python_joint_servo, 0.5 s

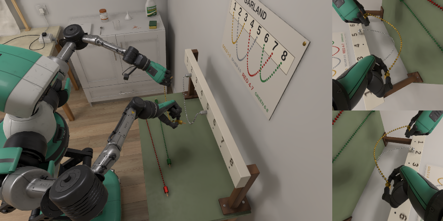R joints 132 31 -112 109 56 -54 9, 607 -30 201, 69 -39 -61, 40 91 -12, 4, tips 18 33 106, 19 59 107, 6 45 63, -10 43 56, -22 41 51. L joints 140 67 -122 115 70 -41 -27, 611 251 200, 68 39 -62, -40 91 13, 4, tips 17 -33 107, 18 -59 108, 6 -45 63, -10 -43 56, -22 -42 51. Torso joints 172. Base. Camera 473 -562 869, 10 67 -73, 99 -17 -2
right.servo_j([2.312, 0.536, -1.947, 1.899, 0.984, -0.935, 0.153])
right.gripper.move(0.004)
right.move_thumb(0.018, 0.033, 0.106)
right.move_index(0.019, 0.059, 0.107)
right.move_middle(0.006, 0.045, 0.063)
right.move_ring(-0.010, 0.043, 0.056)
right.move_little(-0.022, 0.041, 0.051)
left.servo_j([2.450, 1.170, -2.125, 2.012, 1.217, -0.716, -0.474])
left.gripper.move(0.004)
left.move_thumb(0.017, -0.033, 0.107)
left.move_index(0.018, -0.059, 0.108)
left.move_middle(0.006, -0.045, 0.063)
left.move_ring(-0.010, -0.043, 0.056)
left.move_little(-0.022, -0.042, 0.051)
torso.move(0.172)
base.move(0.000, 0.000, 0.000)

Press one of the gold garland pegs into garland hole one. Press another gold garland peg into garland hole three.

right.servo_j([2.261, 0.356, -1.836, 1.605, 1.283, -0.716, -0.310])
right.gripper.move(0.000)
right.move_thumb(0.020, 0.051, 0.096)
right.move_index(0.022, 0.041, 0.098)
right.move_middle(0.006, 0.045, 0.062)
right.move_ring(-0.011, 0.044, 0.055)
right.move_little(-0.021, 0.041, 0.051)
left.servo_j([2.398, 1.233, -2.002, 1.724, 1.964, -0.742, -1.445])
left.gripper.move(0.000)
left.move_thumb(0.019, -0.051, 0.095)
left.move_index(0.022, -0.042, 0.097)
left.move_little(-0.021, -0.041, 0.051)
torso.move(0.170)
